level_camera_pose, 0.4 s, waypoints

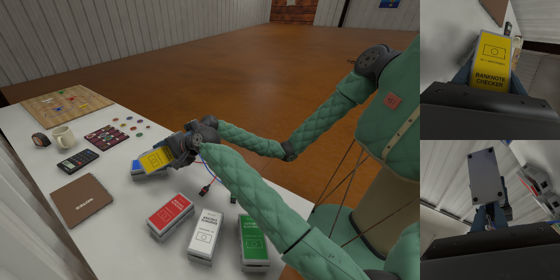R -120 459 604, -50 -13 -86, 41 84 -36, 20. L -187 469 550, -79 52 32, -41 -84 37, 70. Camera 1409, -2 59 81, 100 3 0
R470615401450487414541584464020 L453617388421552532459416537070

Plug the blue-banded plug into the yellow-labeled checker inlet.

R469615401448488416541583463000 L455616389421552534460416537060
